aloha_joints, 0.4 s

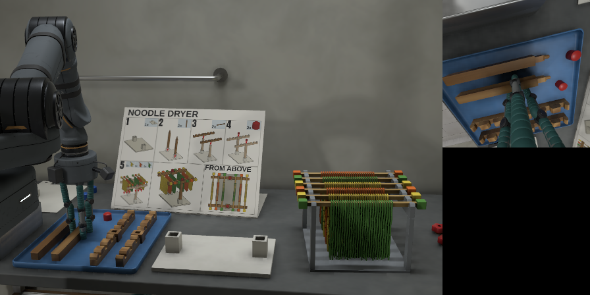R joints -46 -58 64 86 -8 35 -115, 65 521 20, 0 0 -100, -50 87 0, 30. Torso joints 829. Base. Camera 625 -713 581, -16 95 -26, 99 16 -2
[-0.808, -1.009, 1.121, 1.497, -0.147, 0.606, -2.006, 0.23, 0.829, 0.000, 0.000, 0.000]

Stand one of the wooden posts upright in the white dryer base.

[-0.782, -1.066, 0.989, 1.589, -0.275, 0.622, -1.823, 0.00, 0.829, 0.000, 0.000, 0.000]
